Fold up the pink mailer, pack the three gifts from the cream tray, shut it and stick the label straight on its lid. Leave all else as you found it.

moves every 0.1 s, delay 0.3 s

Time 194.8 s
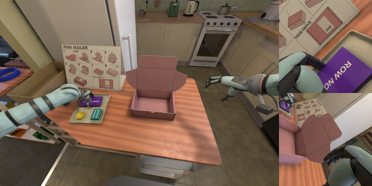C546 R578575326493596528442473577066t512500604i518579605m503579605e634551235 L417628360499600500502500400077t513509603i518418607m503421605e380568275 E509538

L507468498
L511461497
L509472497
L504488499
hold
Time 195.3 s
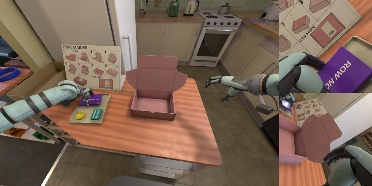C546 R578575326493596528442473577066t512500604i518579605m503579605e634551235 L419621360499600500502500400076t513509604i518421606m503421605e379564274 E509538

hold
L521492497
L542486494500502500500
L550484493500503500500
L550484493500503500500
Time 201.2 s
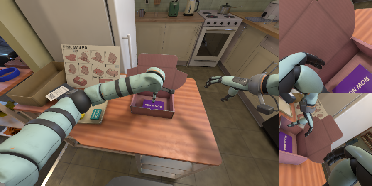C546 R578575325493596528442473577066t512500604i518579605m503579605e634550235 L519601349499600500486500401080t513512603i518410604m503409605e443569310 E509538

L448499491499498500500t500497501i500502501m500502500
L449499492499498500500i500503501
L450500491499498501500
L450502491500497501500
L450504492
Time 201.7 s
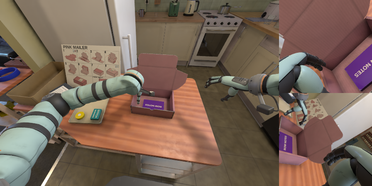C546 R578575325493596528442473577066t512500604i518579605m503579605e634550235 L496601345500600500489500401079t513506604i518413605m503415605e423570307 E509538

L450507492499498500500
L450509492499498500500
L452510492500498500500
L453512492500498501500
L453515493500497501500
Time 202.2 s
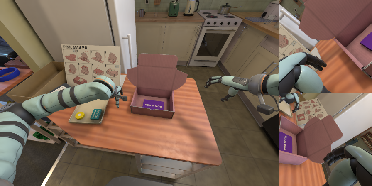C546 R578575325493596528442473577066t512500604i518579605m503579605e634550235 L466605341500600500493500400077t513505605i518416605m503415605e394568291 E509538

L453516493
L453517492500498500500
L457515493500498500500
L474508495
L491502498
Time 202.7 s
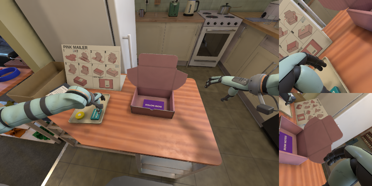C546 R578575326493596528442473577066t512500604i518579605m503579605e634551235 L442612337500600500497500400077t513505605i518416605m503415605e379563276 E509538

hold
hold
hold
hold
L501498499
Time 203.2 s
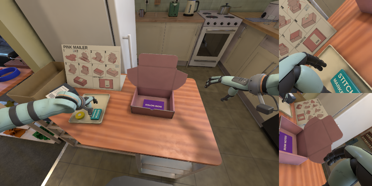C546 R578575326493596528442473577066t512500604i518579605m503579605e634551235 L433616336499600500498500400077t513505605i518416605m503415605e374558268 E509538

hold
hold
L500499499
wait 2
L500498498500508500500t499495500i500505500m500505500
L500498499500516500500
L499499499500518500500m500505500
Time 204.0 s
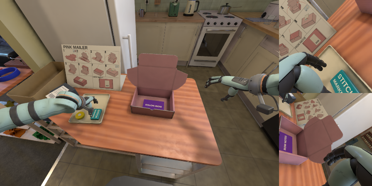C546 R578575326493596528442473577066t512500604i518579605m503579605e634551235 L433616336499600500498500400077t513505605i518416605m503415605e374558268 E509538

L499499499500519500500t500497500i500503500m500505500
L500498499500519499500i500501500m500501500
L500498499500518500500t500493500i500505500m500503500
L499499499500518500500t500501500i500499500m500501500
L499499499500519500500t500495500i500504500m500504500
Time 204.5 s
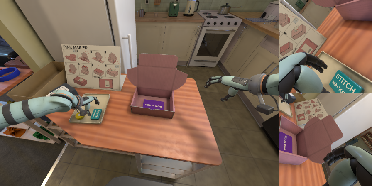C546 R578575326493596528442473577066t512500604i518579605m503579605e634551235 L433616336500600500465500406064t513499605i518422606m503422605e372553265 E509538

L500498499500519500500t500502500i500499500m500501500
L500498499500519500500m500499500
L499498499501519500500i500499500m500499500
L499498499501519500500m500499500
L500499499500519500500
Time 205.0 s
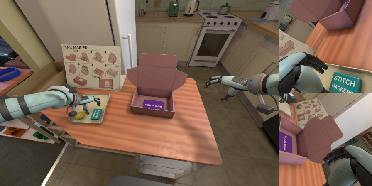C546 R578575326493596528442473577066t512500604i518579605m503579605e634551235 L433616336499600500434500425060t513497605i518424606m503424605e372549266 E509538

L500499499500519500500
L500499499500519500500
L500499499500519500500
L500498499500519500500
L500498499500519500500
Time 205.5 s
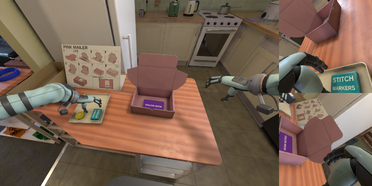C546 R578575326493596528442473577066t512500604i518579605m503579605e634551235 L433616336500600501412500453062t512498605i518424606m503424605e373553268 E509538

L499498499500519500500
L499499499500519500500
L500499499500518500500
L500498499500517501500
L500498499500511501500
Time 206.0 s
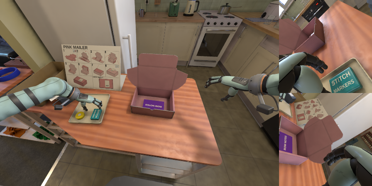C546 R578575326493596528442473577066t512500604i518579605m503579605e634551235 L433616336501600500401501488062t512498605i518424606m503424605e376559272 E509538

hold
hold
L500499499500492500500t500504500i500496500m500496500
L501499499500484500500t500509499i500491500m500491500
L501499498500481500500
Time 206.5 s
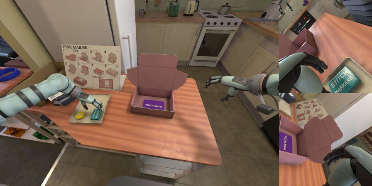C546 R578575325493596528442473577066t512500604i518579605m503579605e634551235 L433616336500600500400500505062t512498605i518424606m503424605e378560275 E509538

L501498499501481500500
L501498499501482500500t500502500
L501498499500482500500
L500499499500482500500
L500499499500482499500
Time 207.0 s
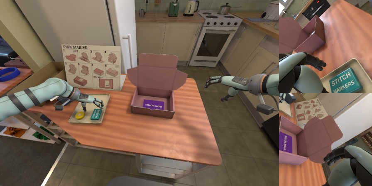C546 R578575326493596528442473577066t512500604i518579605m503579605e634551235 L434616336500600501404500472080t512507604i518414605m503415605e375556270 E509538

L501499499500481499500
L501498499500481500500
L501498499500482500500
L501499499500482500500
L501499499500482500500
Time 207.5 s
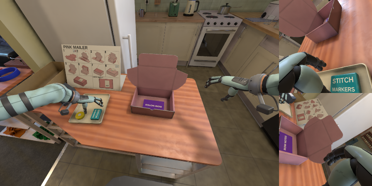C546 R578575326493596528442473577066t512500604i518579605m503579605e634551235 L434616336500600500418500443080t512507604i518414605m503415605e373552267 E509538

L501498499500482500500
L501498499500481500500
L501499499500481500500
L501499499500482500500
L501498499500482500500
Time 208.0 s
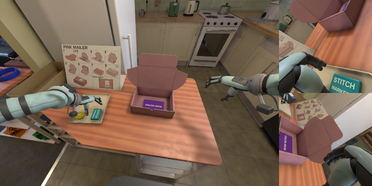C546 R578575326493596528442473577066t512500604i518579605m503579605e634551235 L434616336500600500443500418080t512507604i518415605m503415605e372549266 E509538

L501498499500481500500
L501499499500481500500
L501499499500482500500
L501499499500483501500
L501498499501489501500
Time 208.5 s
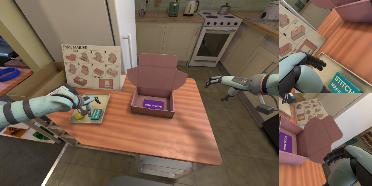C546 R578575326493596528442473577066t512500604i518579605m503579605e634551235 L435616336500600500479500402080t512507604i518415605m503415605e373554267 E509538

hold
L499499499500500500500
hold
hold
L500499499500508500500t500497500i500501500m500503500
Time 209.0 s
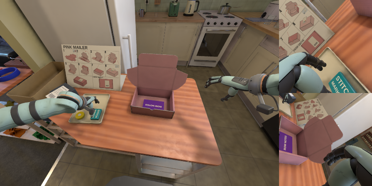C546 R578575326493596528442473577066t512500604i518579605m503579605e634551235 L435616336499600501495500400080t512507604i518415605m503415605e374557269 E509538

L500499499500516500500t500491500i500506500m500509500
L500498499500518499500t500488500i500510500m500512500
L500498499500518499500t500489500i500510500m500512500
L500498499500518500500t500495500i500510500m500505500
L499498499500518500500t500495500i500503500m500505500
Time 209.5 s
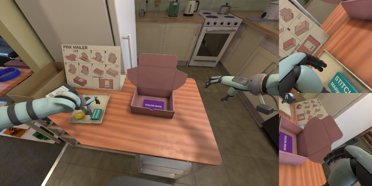C546 R578575326493596528442473577066t512500604i518579605m503579605e634551235 L435616336499600500479500402069t513501605i518419606m503420605e374555268 E509538

L500498499500519500500t500496500i500503500
L500498499500519500500t501500500i500499500m500501500
L499499499500518500500t500496500i500503500m500501500
L500499499500518500500t500499500i500501500
L500498499500519500500t500498500m500501500
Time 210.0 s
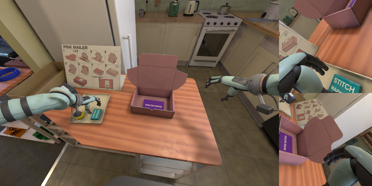C546 R578575326493596528442473577066t512500604i518579605m503579605e634551235 L435616336499600500444500417049t513491605i517429606m504430605e373550267 E509538

L500498499501519500500t500491499i500504499m500504499
L500499499501518500500t500498500i500500499m500501500
L499499499500518500500t500502500i500501500
L500498499500519500500i500499500
L500498499500519500500t500503500m500499500
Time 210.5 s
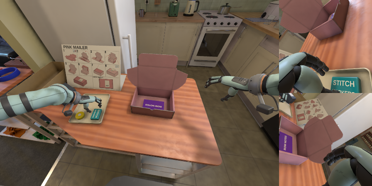C546 R578575326493596528442473577066t512500604i518579605m503579605e634551235 L435616336500600501419500442040t513485604i517432605m504433605e373550268 E509538

L500499499500518500500
L500499499500518500500
L500498499500519500500
L500499499500519500500
L500499499500518500500
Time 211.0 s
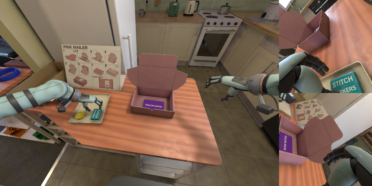C546 R578575326493596528442473577066t512500604i518579605m503579605e634551235 L435616336500600501403500474046t513490605i517431605m504431605e375556271 E509538

L500498499500516500500
L500498499500510501500
hold
hold
L500513499
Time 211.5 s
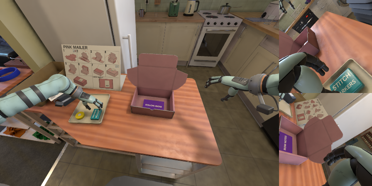C546 R578575325493596528442473577066t512500604i518579605m503579605e634551235 L435616336500600501400500504046t513490605i517431605m504431605e379560276 E509538

L500527499
L500527499
L500520499
L500512498
hold
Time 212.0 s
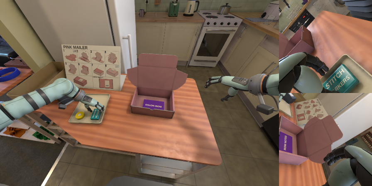C546 R578575326493596528442473577066t512500604i518579605m503579605e634551235 L435624336500600500400500504046t513490605i517431605m504431605e380563276 E509538

L500501499
Lm500498501
Li500503500m500499501
Li500505500
hold
Lt500496500i500501500m500501500
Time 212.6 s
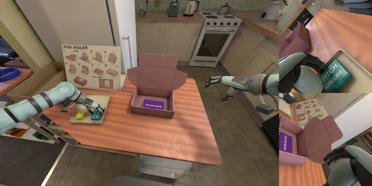C546 R578575326493596528442473577066t512500604i518579605m503579605e634551235 L435628336500600501400500504046t513491605i517431605m503433605e381567276 E509538

Lt501489499i500504500m500502500
Lt501482498i500508499m500504500
Lt501482497i500510498m500505499
Lt501482497i500512498m500506499
L500499499
L501491499
L503480500
